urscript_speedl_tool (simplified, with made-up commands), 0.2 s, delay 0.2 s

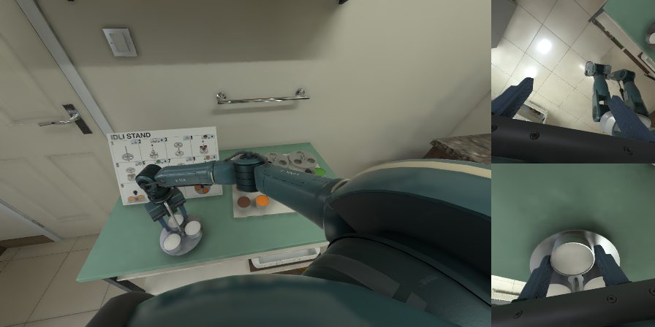R -253 553 309, 12 99 -12, 72 0 70, 59. L -471 95 -106, 0 100 0, 83 0 56, 110. Base. Head -34 41. Camera 597, 0 66 75, 100 0 0

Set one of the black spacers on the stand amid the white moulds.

right: speedl(in_tool([-0.007, 0.000, -0.039, 0.00, 0.00, 0.00]), a=5)
right: rq_move(104)
left: speedl(in_tool([0.000, 0.000, 0.000, 0.00, 0.00, 0.00]), a=5)
left: rq_move(0)
set_base([0.000, 0.000, 0.00])
set_head([0.00, 0.00])
